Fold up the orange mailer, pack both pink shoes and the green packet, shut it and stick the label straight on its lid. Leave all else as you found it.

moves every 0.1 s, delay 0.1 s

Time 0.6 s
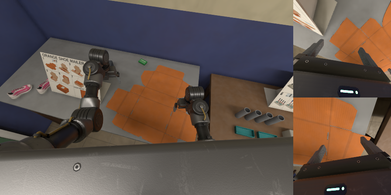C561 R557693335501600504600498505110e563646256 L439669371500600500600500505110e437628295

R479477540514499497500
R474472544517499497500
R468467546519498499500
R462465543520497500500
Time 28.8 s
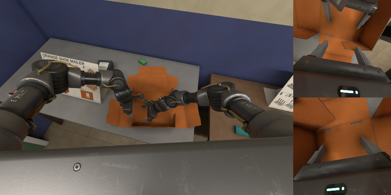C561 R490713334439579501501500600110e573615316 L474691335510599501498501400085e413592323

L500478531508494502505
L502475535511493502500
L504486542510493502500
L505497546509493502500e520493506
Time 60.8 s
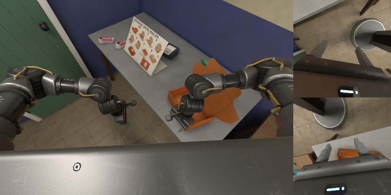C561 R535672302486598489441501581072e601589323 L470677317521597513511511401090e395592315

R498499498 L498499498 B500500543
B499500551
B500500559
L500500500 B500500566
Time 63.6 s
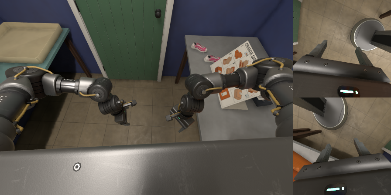C561 R535672302487598489441501581072e602589322 L470677317521597513511511401090e396592317

B556498471
B559498469
B563498469
B565498469
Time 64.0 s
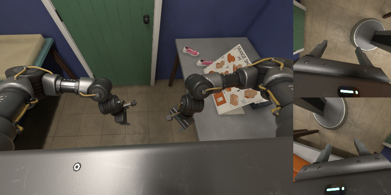C561 R536672302487598489441501581072e603589322 L470677317521597513511511401090e397592316

B568498466
B570498465
B572497464
L501500501 B573497463
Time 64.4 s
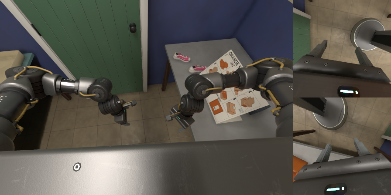C561 R536672302487598489441501581072e602589322 L470677317521597513511511401090e396592317

B573497465
R501500499 B573497464
B573497464
B571498466
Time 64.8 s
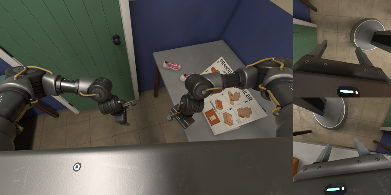C561 R536672302487598489441501581072e602589322 L470677317521597513511511401090e396592316

B571498466
B569497464
B566497465
B564498469
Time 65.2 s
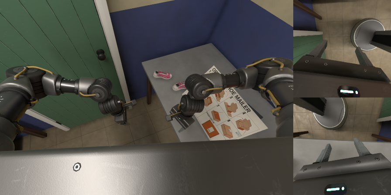C561 R536672302487598489441501581072e603589322 L470677317521597513511511401090e397592316

B561498472
B558498471
B554498473
B551498476
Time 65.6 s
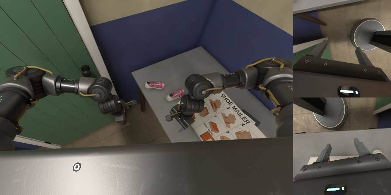C561 R536672302487598489441501581072e602589322 L470677317521597513511511401090e396592316

B545499478
B540499481
B536499483
L499499498 B531499485
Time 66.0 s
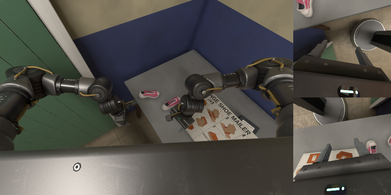C561 R535672302487598489441501581072e602589321 L470677317521597513511511401090e396592315

B525499488
B520499492
B514500495
B508500496
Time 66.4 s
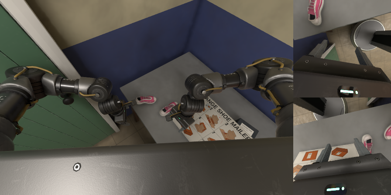C561 R535672302487598489441501581072e602589321 L470677317521597513510511401090e396592315

hold
hold
hold
R500500500
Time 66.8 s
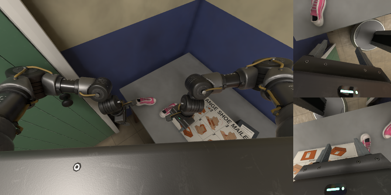C561 R536672302487598489441501581072e602589322 L470677317521597513511511401090e396592316

hold
hold
hold
hold
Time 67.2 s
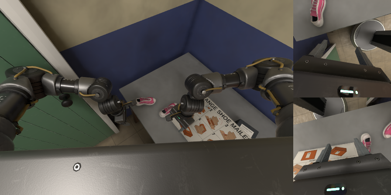C561 R535672302487598489441501581072e602589322 L470677317521597513511511401090e396592316

R499504518500500498497 L509502518500500501494
R498509538500500495500 L519505537500500502500
R497511548500501494500 L524505545500499502500
R497512548501501495500 L523506545500499502500
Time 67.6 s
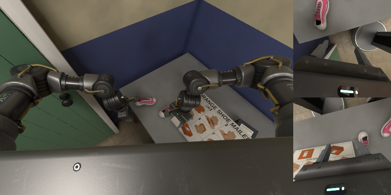C561 R535674311490599489441503581069e599588325 L474678326520597513510511401084e401592320

R497511547501501495500 L522505545500499502500
R497511544501501494500 L522505543501499503500e538493512
R497514542501500494500 L521509541
R498521538501500495500 L520515538500500502500
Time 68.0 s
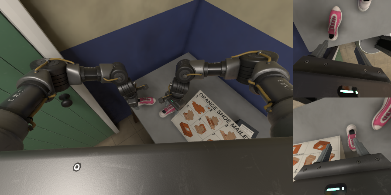C561 R534679330498599489443508582069e589586328 L484680344516598513511511401084e417590324

R501532525501501495500 L516528529500500502500
R503538509501501495500e476517497 L511537518501499503500
R503526500501500496500 L505527507
R501509498
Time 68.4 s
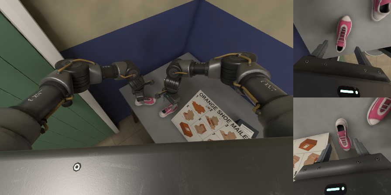C561 R534693341506599489444513582069e576592328 L491693357512598513512512401084e436595322

hold
hold
L499501500
hold
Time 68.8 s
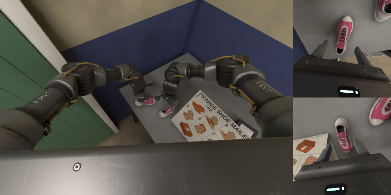C561 R534694341507599490444512582069e576593329 L491694358512598514512512401084e436595323

R501500501 L500501500
hold
hold
hold
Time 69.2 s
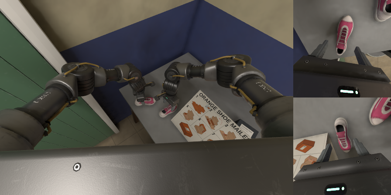C561 R534694341507599490444512582069e576592329 L491694358512598514512512401084e435595322

hold
R499515497 L503515503
R497529494 L506529505500500500494
R499533493 L507533504500499500500
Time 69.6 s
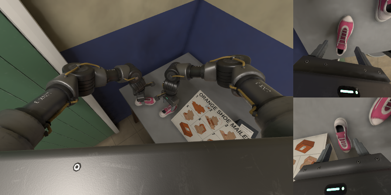C561 R534696341507599490444512582069e575594328 L492697358512598514512512401084e438597322

R500529496 L505529504
R501523497 L503523503
R501515498500500500460 L502515502500500500460
R500508499500500500460 L500508501500500500460
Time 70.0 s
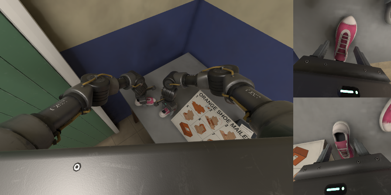C561 R534709339507599490444513582069e570602324 L494709360512598514513512402078e450604315

R500504499500500501463 L499503501500500500464
L500501500
R501501499500500500500
hold
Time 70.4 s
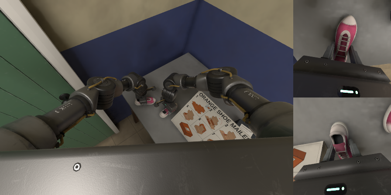C561 R534711339506599490444512582041e571603324 L494711361513598513512512401043e454605314

hold
R500502499
hold
hold
R499493500 L500487500
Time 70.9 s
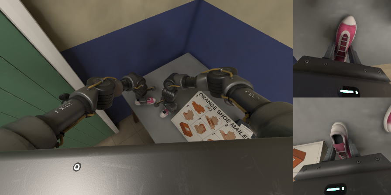C561 R534711339506599490444511582038e571603324 L494711361512598513513512402040e454605314

R499483501 L499473499
R499479501 L495467498
R498477501500498500500 L491468495500498500500e466481516
R499477500500491500500 L486471492500488499500e465486511
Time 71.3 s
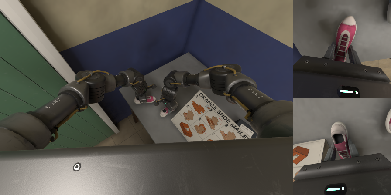C561 R533704339507599490444512582037e574598326 L493701359512598514513512402040e440598320

R500477499500482500500 L481474490499478498500e464493505
R500477498501478501500 L479476489499474498500e464497501
R501478497501477501500e505480509 L478478487499473498500e467500499
R502478496500478500500 L478480486499473497500e468501496
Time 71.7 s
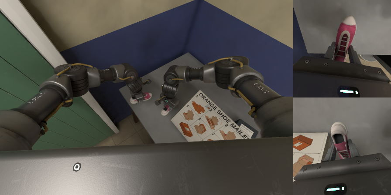C561 R533696339508599493427511568037e576593329 L486691356510598516539511408040e428596322

R502478495500478500500 L477482484499473497500e470502494
R502480493500477500500 L476485482500473497500e472504493
R503480492500477499500 L477486481500473497500e475505492
R503480490500478499500 L478488480500473497500e477502493
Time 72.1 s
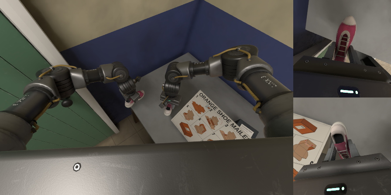C561 R534686337509599496409510539037e578584332 L476683349507598520572508432040e414597320

R503482489500478499500 L478489480501472496500e479493498
R504483488499478499500 L477489479501472496500e480485502
R504484488499480499500 L478489480500475497500e484484503
R503490492500487499500 L487494487500485498500e491489502
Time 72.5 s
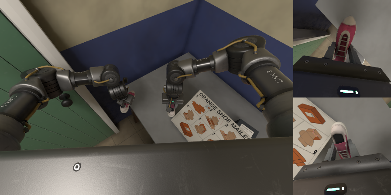C561 R536678332512599500401512507037e579578334 L466677340504597523594504466040e404595318

R501497497 L496499495500495499500
hold
hold
hold
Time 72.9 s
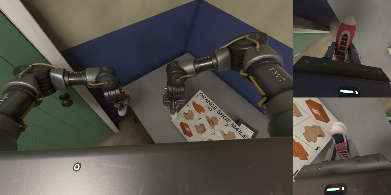C561 R536676330513599501401513495037e579576334 L462676337503597524598502480040e402592319

hold
L501499499
R499499499 L501498499
hold
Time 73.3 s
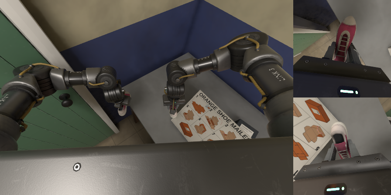C561 R536676330513599501401513495037e579576334 L463676337503597524598502479040e402592319

hold
hold
B498500501
B492500503
B484500506
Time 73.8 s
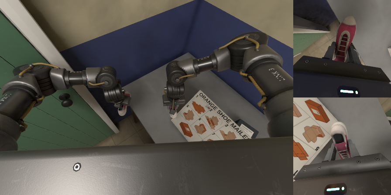C561 R536676330512599501401512495037e579576334 L463676337503597524598502479040e402592318

B475500509
R500498496 B467500512
B460499514
B453499517
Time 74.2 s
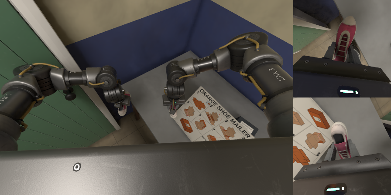C561 R536676330512599501401512495037e578576332 L463676337503597524598502479040e401592315

B447499518
B441499520
L500499498500499500500 B437499523
B435499524
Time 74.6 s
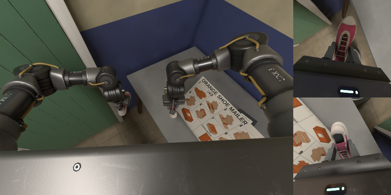C561 R536676330513599501401513495037e578576331 L463676337503597524598502479040e401592313

B432498525
B431498525
B430498525
L500499499 B432499523
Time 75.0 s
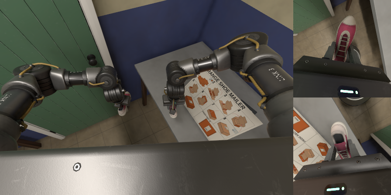C561 R536676330513599501401513495037e579576334 L463676337503597524598502480040e402592318

B434499523
B437499523
B442499522
B447499520
